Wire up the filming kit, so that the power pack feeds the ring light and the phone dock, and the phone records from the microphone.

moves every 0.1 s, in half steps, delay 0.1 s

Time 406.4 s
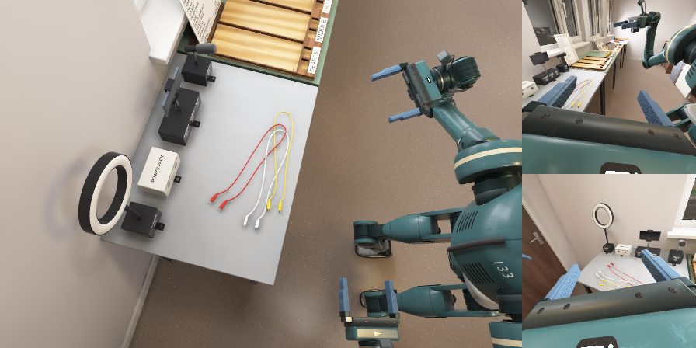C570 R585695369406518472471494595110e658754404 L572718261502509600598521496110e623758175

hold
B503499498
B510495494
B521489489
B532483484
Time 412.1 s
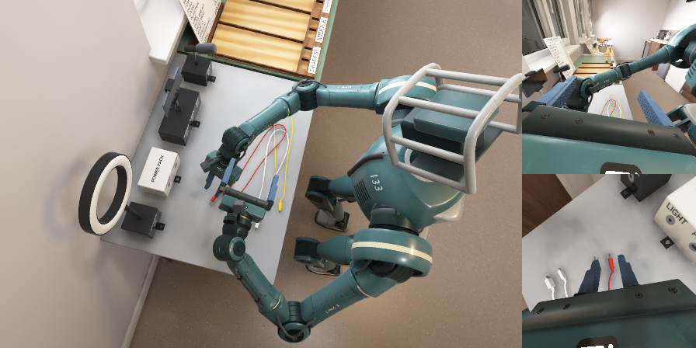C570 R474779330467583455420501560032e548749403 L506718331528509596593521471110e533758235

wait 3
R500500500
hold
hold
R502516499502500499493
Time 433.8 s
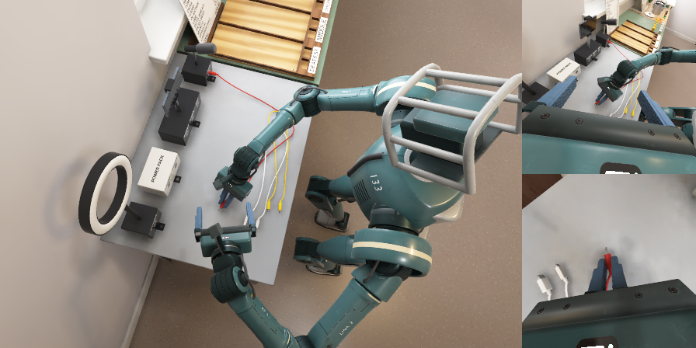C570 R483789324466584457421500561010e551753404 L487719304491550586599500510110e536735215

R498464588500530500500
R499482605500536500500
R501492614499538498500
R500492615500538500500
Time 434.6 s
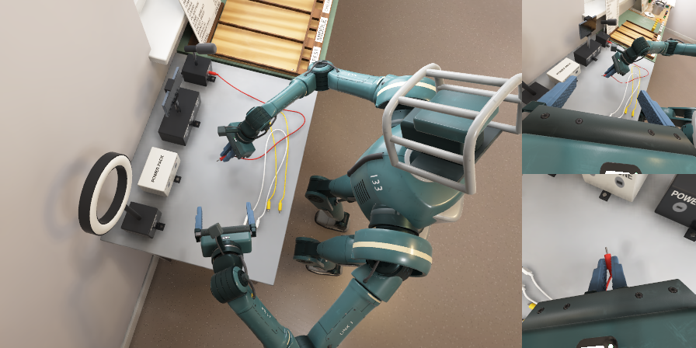C570 R482781367450584479461500592010e565752429 L487719304491550586599500510110e536735215

R501492614500538500500
R500492615500540500500
R499496611500540500500
R494500604501538502500
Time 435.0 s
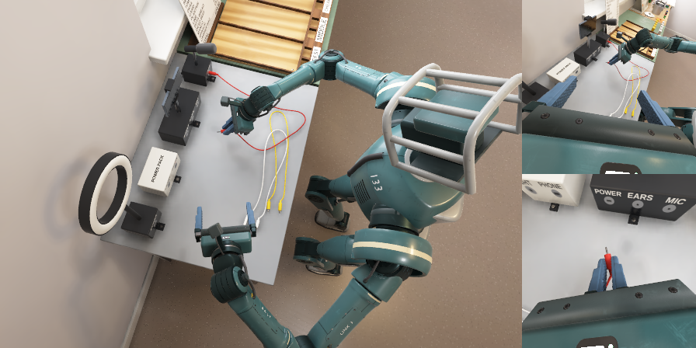C570 R482780391446584494489501599010e573750437 L487719304491550586599500510110e536735215

R479510588501538502500
R464518566500538500500
R460524539502530499500
R462522524503524500500
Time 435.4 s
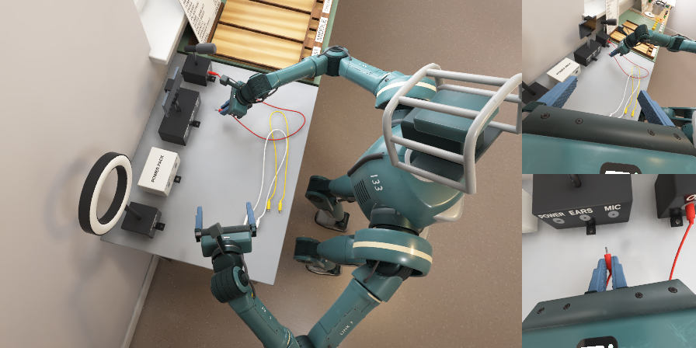C570 R477782408446584508517501599010e572750436 L487719304491550586599500511110e536735215

R478516508501512502500
R491506502
R500500500500500500500
hold
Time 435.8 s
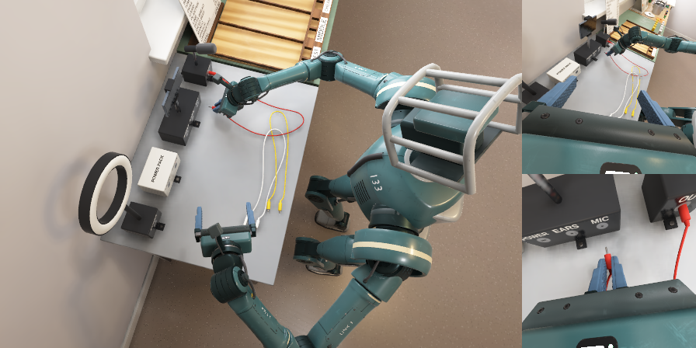C570 R473785410447584513524500597010e570750434 L487719304491550586599500510110e536735215

hold
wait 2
R488500502
R478502505
R470502507
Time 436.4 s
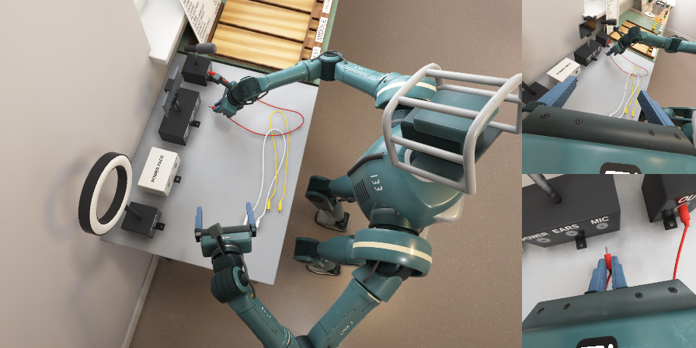C570 R472785410447584513524500597010e569750434 L487719304491550586599500510110e536735215

R471502509
R474500506
R481500505
hold
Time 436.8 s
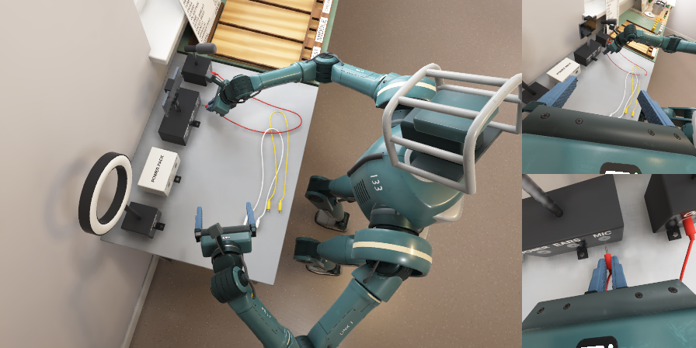C570 R466785412447584513524500597010e565749430 L487719304491550586599500510110e536735215

hold
hold
hold
hold
R494502502
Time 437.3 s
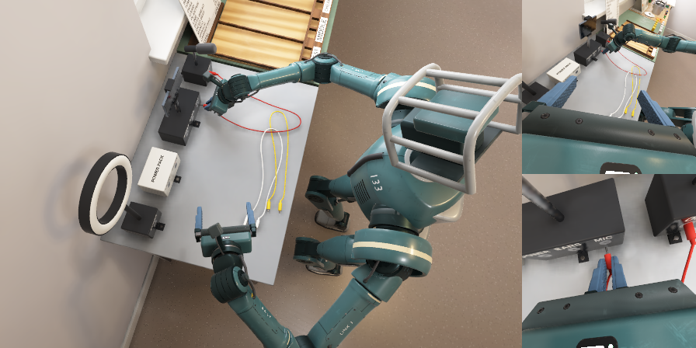C570 R465785412447584513524500597010e564749430 L487719304491550586599500510110e536735215

R490502503
R487500503
R488500505
R487500503
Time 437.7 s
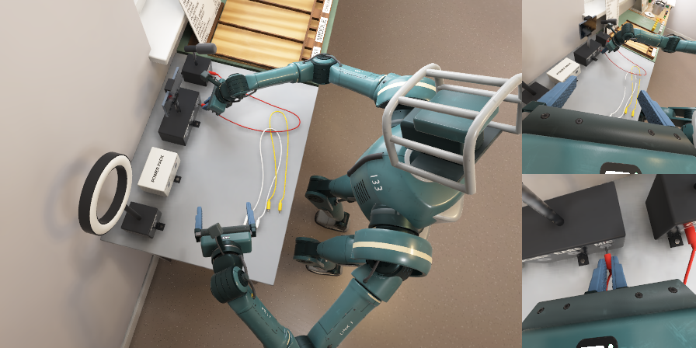C570 R463786412447584513524500597010e563748429 L487719304491550586599500510110e536735215

R487500503
R484498506500500503500
R480498507501500504500
R475498508502502506500
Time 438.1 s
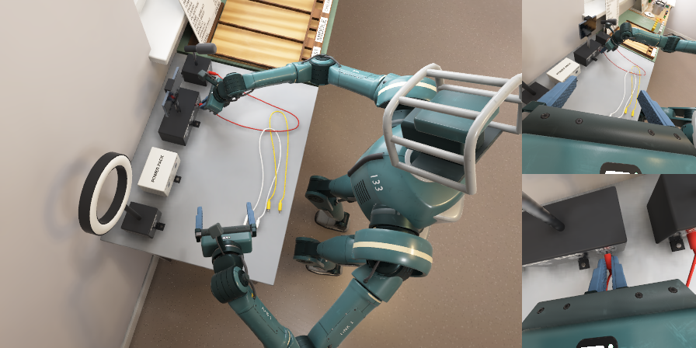C570 R461786413447584513524500597010e561748428 L487718304491550586599500510110e536735215

R471498509504502507500
hold
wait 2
R487498506499500506500
R493498504
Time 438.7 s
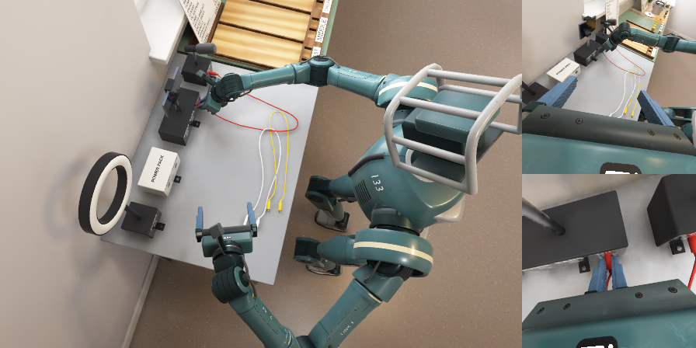C570 R460786413447584514525499597010e560747427 L487718304491550586599501510110e536735215

R498498501500500503500
R503498500500500500500
R504498499
hold
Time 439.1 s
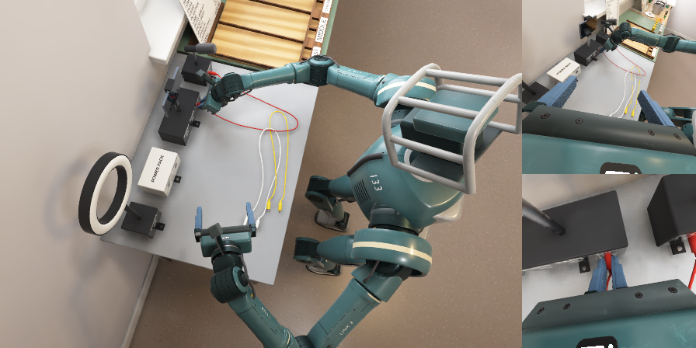C570 R460786413447584513524500597010e561748427 L486719304491550586599500511110e536735215

hold
R504498499500500500512
hold
R503500500
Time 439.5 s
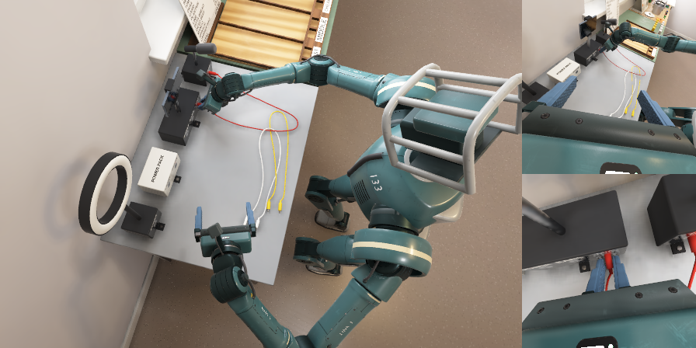C570 R460785413447584513524500597022e561748428 L487718304491550586599500510110e536735215

hold
hold
hold
R513488497 L506510513497502500460
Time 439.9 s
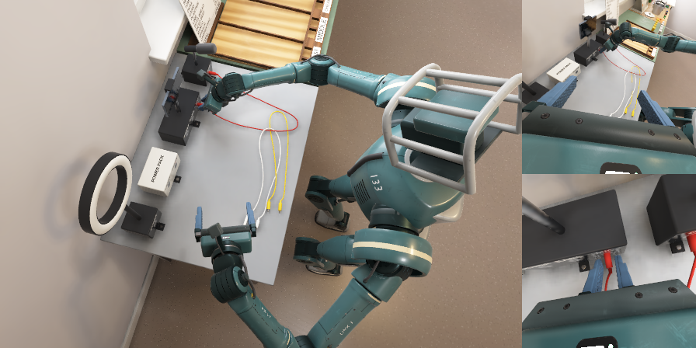C570 R460786413447584513524500597022e561748428 L487719304491550586599500510110e536735215

R528476493 L512522529493506501460
R542464488500498500500 L521536550488510502460
R552458485500496500500 L525548565486512502460
R566452482500492503500 L530556574483512501460
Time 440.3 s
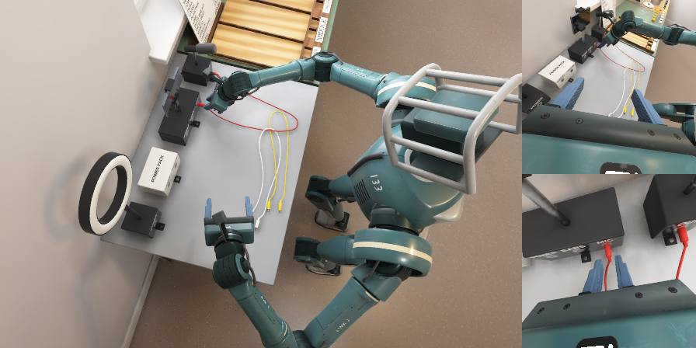C570 R467780411447584513523500597022e564747431 L490724312495555583600501505081e534737218

R574450480500488503500 L532558575483514501460
R577438480500486503500 L533558580483514501460
R570424483500484503500 L531560581481514503500
R561414488498484501500 L531558578481514503500
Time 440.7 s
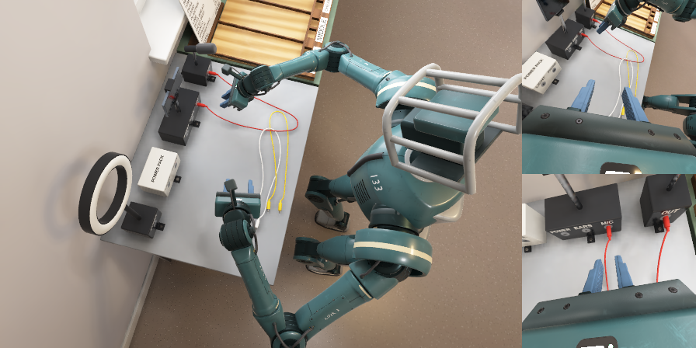C570 R484766407443582508514500599022e575745442 L497738330503567575600503494041e525741232

R553408492498486501500 L531558578483514501500
R552402493500486503500 L531558578483514501500
R552404493500486503500 L531558578480514501500
R552406493500486503500 L530558577481514503500
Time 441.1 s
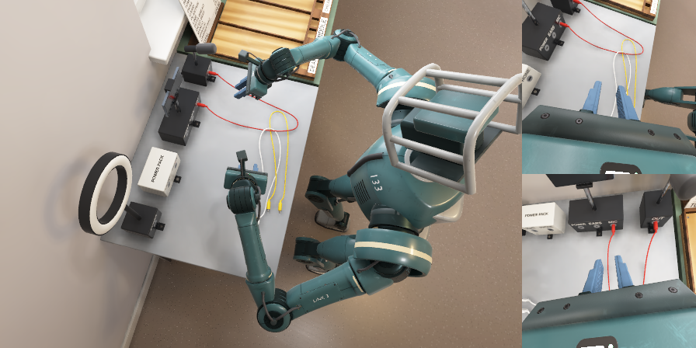C570 R495746406441581502503500600022e579737447 L504750347510576564598502483028e518743247

R549406493500486503500 L530558577483514501500
R549406493500486503500 L530556574483514501500
R545414494500486503500 L528550568484512503500
R535432495498490501500 L521540553488510502500
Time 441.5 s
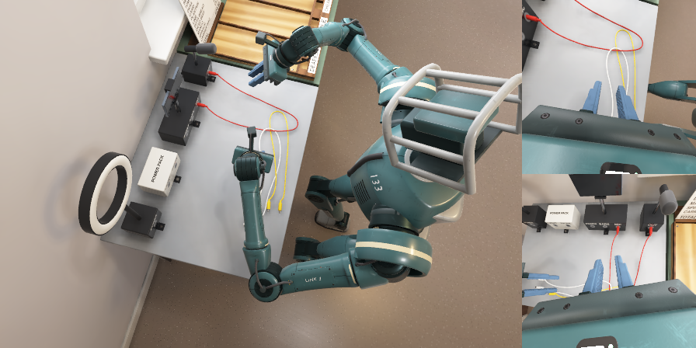C570 R506727404439579496493500600022e581729450 L511762363514584552596501473028e515744264

R526452497498492501500 L515528537493508501500
R513476497 L507514518496504501500
hold
L500500500
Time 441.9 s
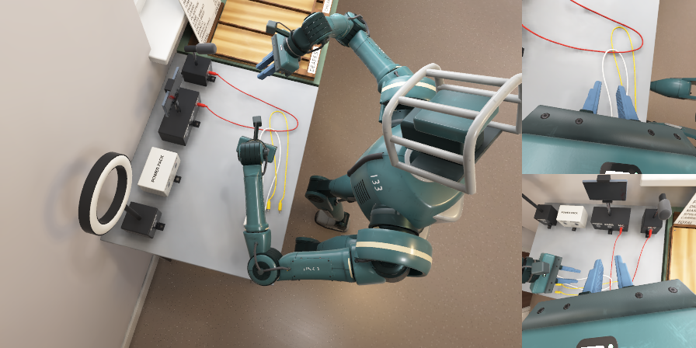C570 R509721404439579493489500599022e581726451 L512766367515586549595500469028e514744270

L500500500
hold
B499503500
B499507500
B499512500
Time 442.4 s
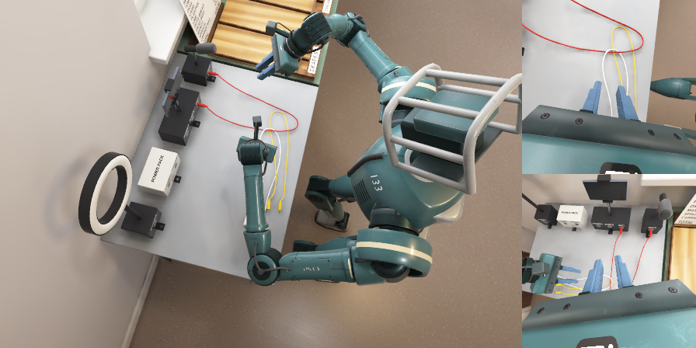C570 R509721403439579493489500599022e581726450 L513766366515586549595500469028e514744269

B500517500
B499521500
R500498500 B499525500
B499529500
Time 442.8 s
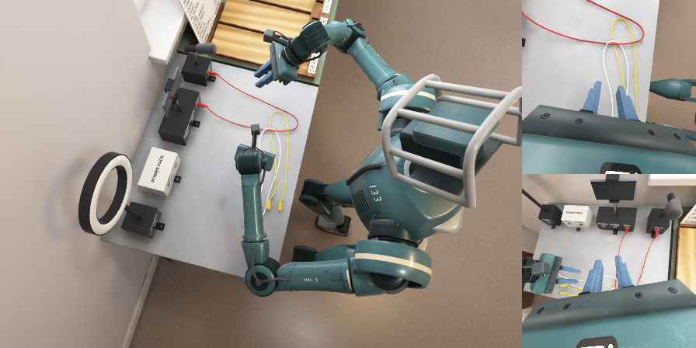C570 R508721394439579493489500599022e579726441 L511766358515586549595500469028e513744261

B499532501
B498535501
B498537500
B499538500
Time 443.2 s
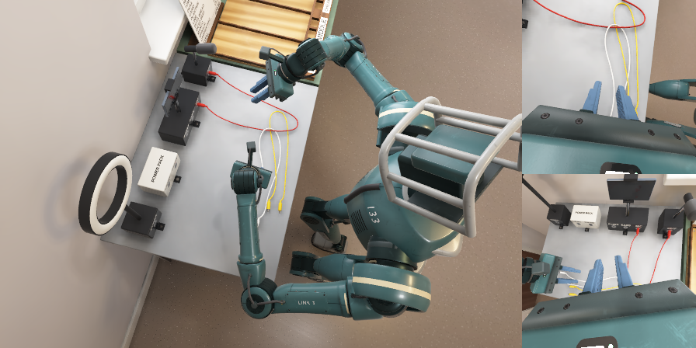C570 R505721380439579493489500599022e576726427 L508766344515586549595500469028e510744246

B499538500
B498538500
B498538500
B498537501
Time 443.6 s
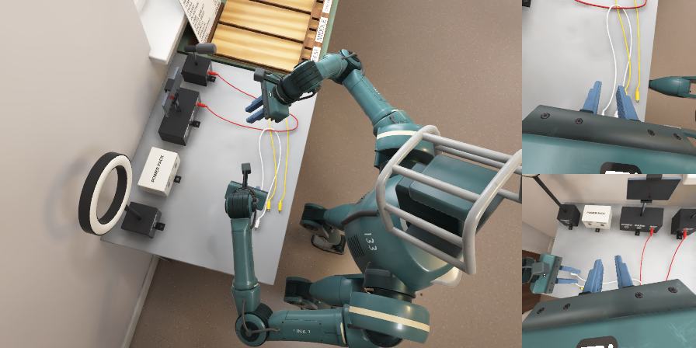C570 R502721364439579493489500599022e573726411 L505766328515586549595500469028e507744230

B499534501
B499531500
B499529500
B499525500
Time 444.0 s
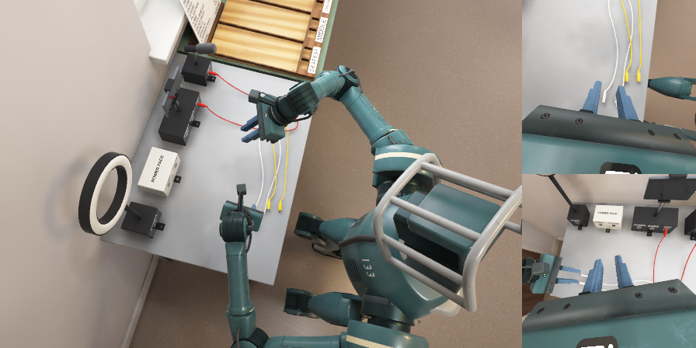C570 R498721351439579493489500599022e570726398 L502766314515586549595500469028e504744217

B499521500
B499516500
B500512500
B500507500
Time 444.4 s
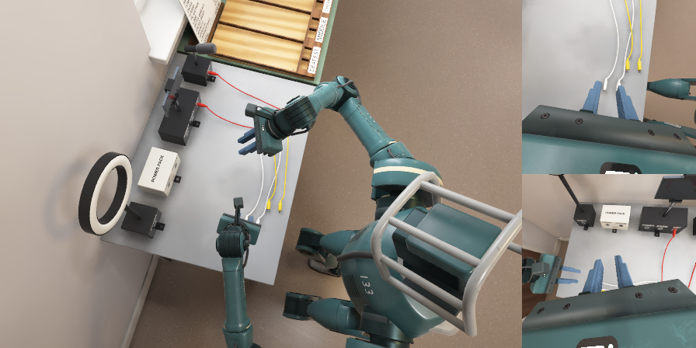C570 R497721344439579493489500599022e568726391 L500766307515586549595500470028e503744210

hold
hold
hold
hold
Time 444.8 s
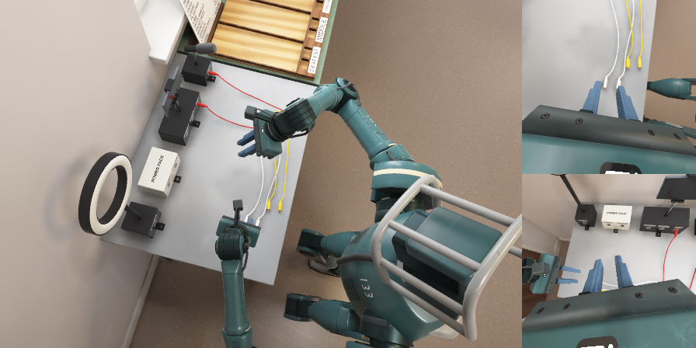C570 R497721343439579493489500599022e568726390 L500766307515586549595500470028e502744209

hold
L500514500
L499532498
L499552496
L499560496
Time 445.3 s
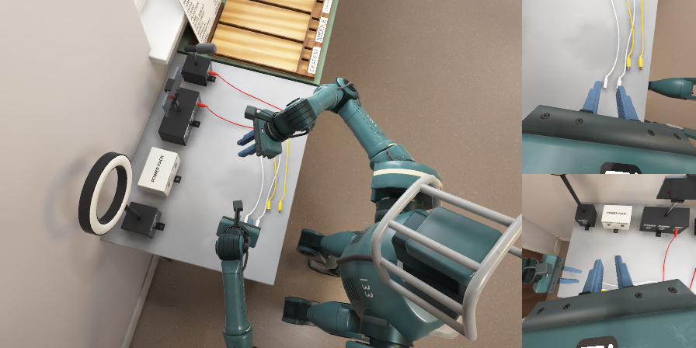C570 R497721343439579493489500599022e568726390 L500769307515586549595500469028e503745209

L500556497
L499540498
L499520498
hold
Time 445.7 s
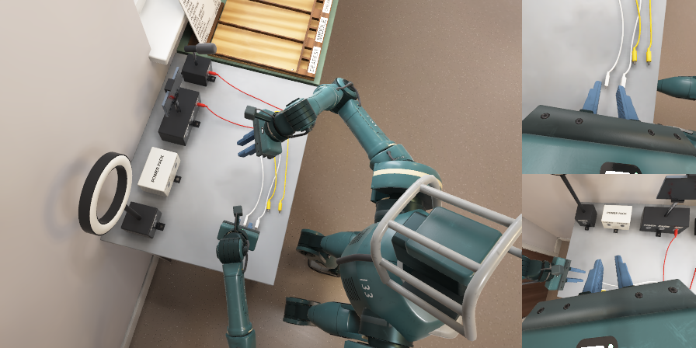C570 R497721343439579493489500599022e568726390 L500780306515586549595500469028e505750207

hold
hold
hold
L500516503500498500493
L501532504500496500500
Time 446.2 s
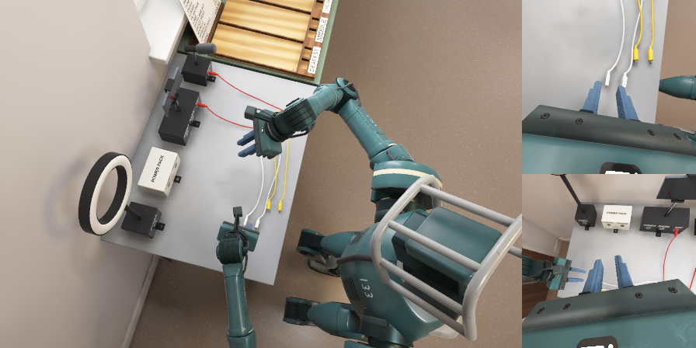C570 R497721343439579493489500599022e568726390 L500782306515586549595501470025e506751206

L502542506499496498500
L502542506500496500500
L501538504
L498530501500498500500
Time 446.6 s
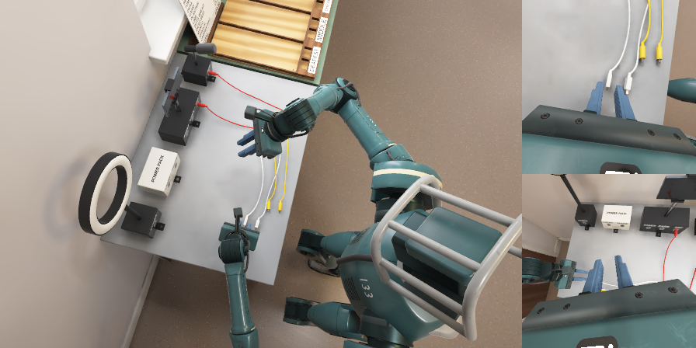C570 R497721343439579493489500599022e568726390 L500790307514586549596500472021e508754207

L498524501
L500522500
L502514499
L499504498
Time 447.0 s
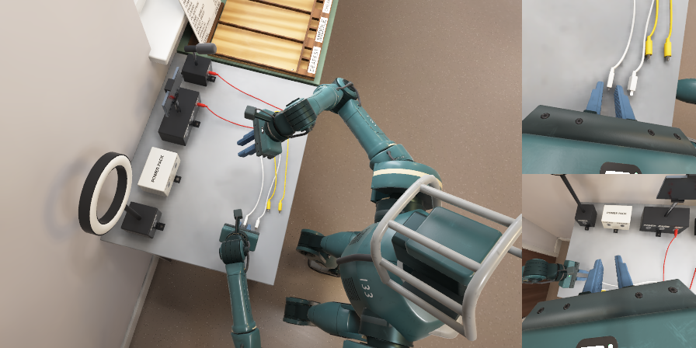C570 R497721343439579493489500599022e568726390 L500794307514586549596500473021e509756207

hold
hold
L500504500
L500506500
L500508500
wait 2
L500506500
L500504500500500500479
hold
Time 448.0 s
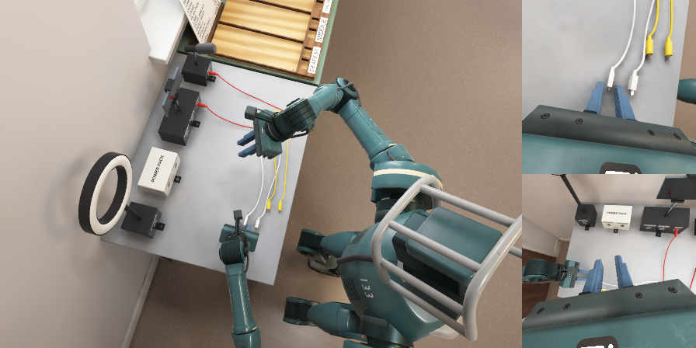C570 R497721343439579493489500599022e568726390 L500795307514586549596500473021e509756206

hold
hold
hold
hold
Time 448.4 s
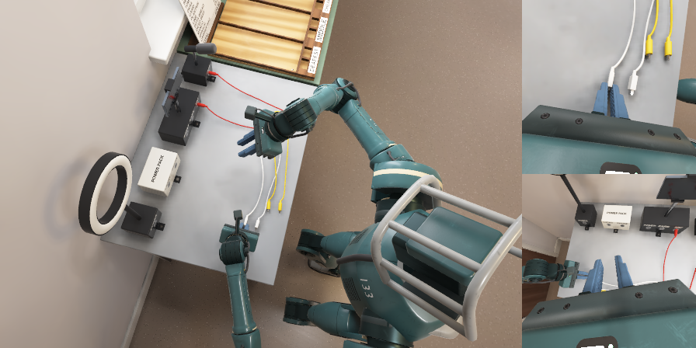C570 R497721343439579493489500599022e568726390 L500795307514586550596500473007e509756206

L498484501
L498464501
L494438508504504505500
L487430516509510511500
L479438528515516518500
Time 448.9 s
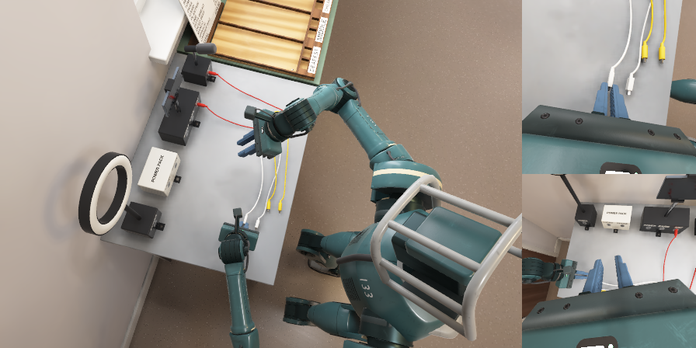C570 R497721343439579493489500599022e568726390 L499788308513586550596501472007e507753207

L474456535519518523500
L471468537521520525500
L471472537521520525500
L470472538521520525500
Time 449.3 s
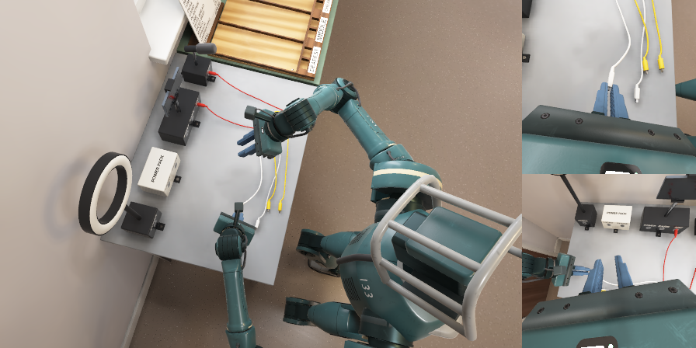C570 R497721343439579493489500599022e568726390 L494777315507579560589523460007e505749210

L470472536522520526500
L470472536522520526500
L471472537522520523500
L471472537522520523500
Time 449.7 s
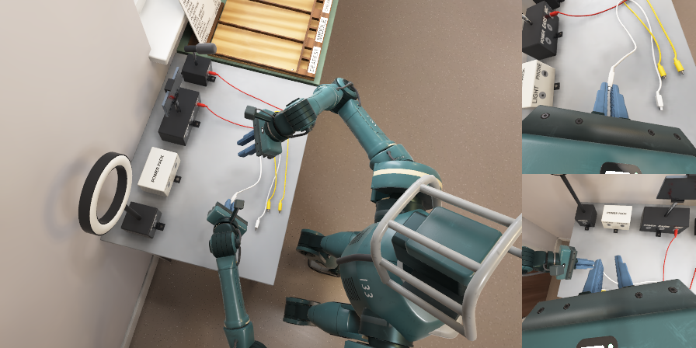C570 R497721343439579493489500599022e568726390 L487771323503570571576545453007e505749213

R498502501500500500504 L471472537522520526500
R491512505495496497500 L473470536522520526500
R482526513489490493500 L473470536522520526500
R470540520483482489500 L473472536521520525500
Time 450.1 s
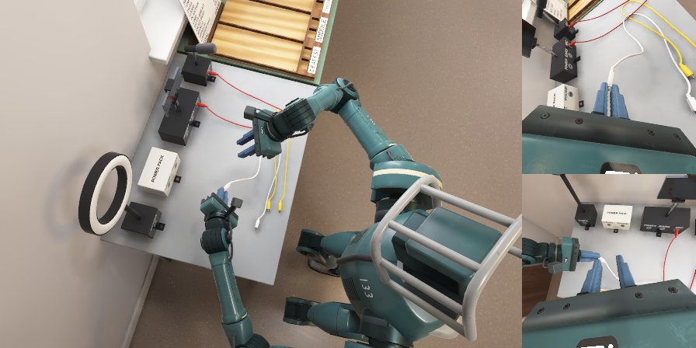C570 R496722344440579490487503599026e569728390 L482764331503558581559565451007e505749217

R464550525478478487500 L473472536521520525500
R459554526477478485500 L473470536522520526500
R459556526477478485500 L473470536522520526500
R459554526477478485500 L474470535522522526500
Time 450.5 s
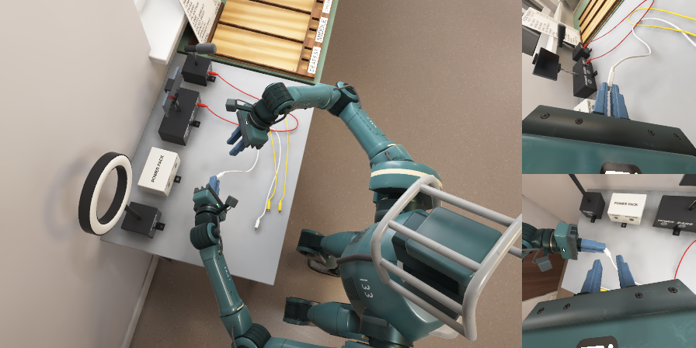C570 R488732349452582469473520594026e569733389 L476758338507546588539581455007e506748225

R463552528480478485500 L476472533521520525500
R470544523481480487500 L479476531518516521500
R477532516487486490500 L484482521513512518500
R488518507493494495500 L492488512506508510500
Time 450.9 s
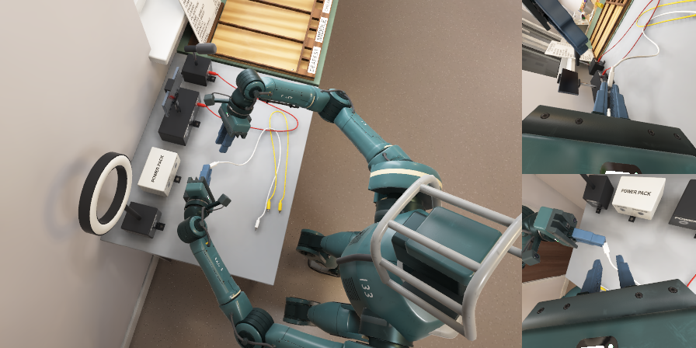C570 R481742354466580450462537585026e564736386 L471753345512535593519591463007e507746234

hold
R500500500 L500500500501500502500
hold
hold
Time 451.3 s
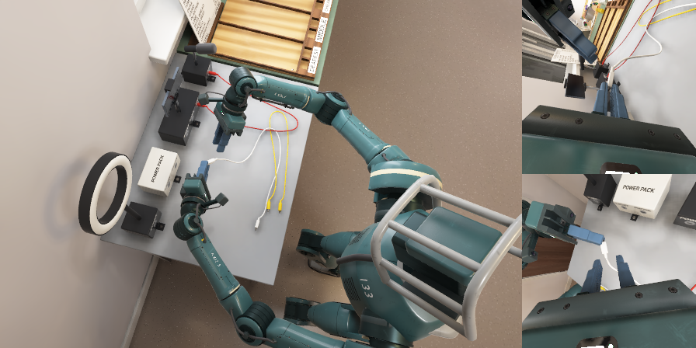C570 R480744354468579448461539584026e563736385 L471752346513534593515592464007e507745235

hold
R495506491500500500497
R489514481
R487524472
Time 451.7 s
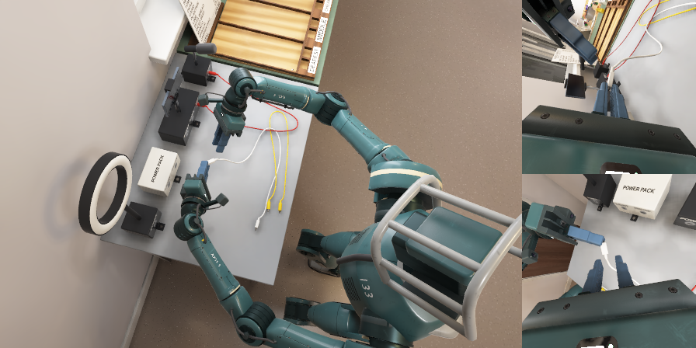C570 R479745352468579448461539584023e563736385 L471752346513534593515592465007e508746234

R486526470
R488524473
R489520481
R491520486
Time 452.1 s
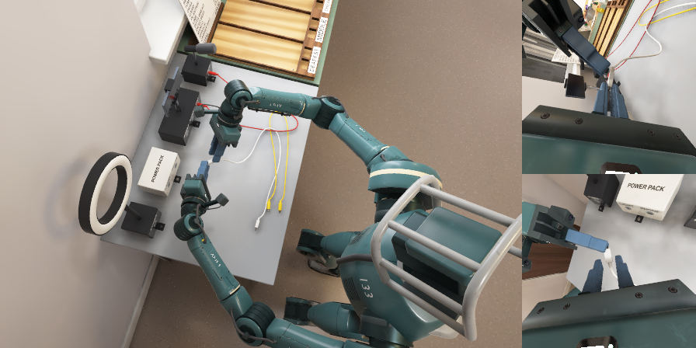C570 R476750347468579448461539584023e561739383 L471752346513534593515592465007e507746234

R493518488
R496512493
hold
hold
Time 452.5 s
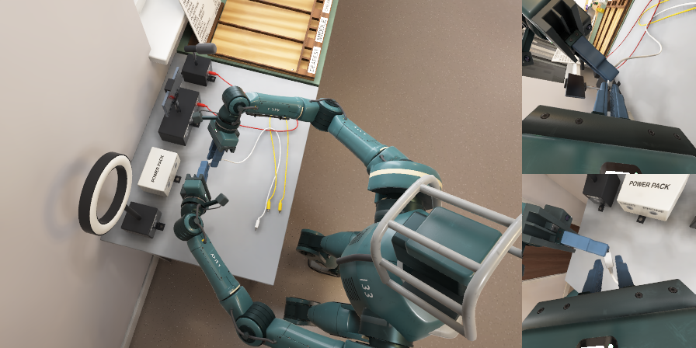C570 R475752345468579448461539584023e561740382 L471752346513534593515592465007e508746234

R500498500500500500477
hold
hold
R500500500
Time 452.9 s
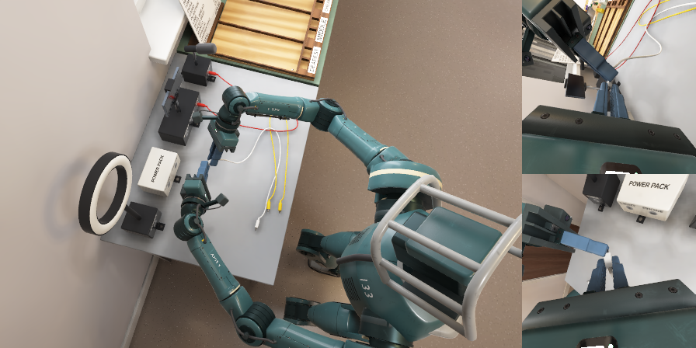C570 R475752345468579448461539584012e561740382 L471752346513534593515592465007e507746234

hold
hold
L500500500500500500513
hold
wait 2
